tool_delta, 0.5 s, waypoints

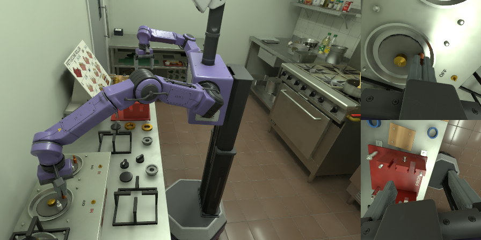R -185 524 1364, 0 100 0, 85 0 53, 94. L -353 667 509, 0 100 0, 91 0 41, 5. Base. Camera 771, 5 55 83, 100 -9 0

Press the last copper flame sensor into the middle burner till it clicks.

R500501500 L500500497500500500514 B500500500
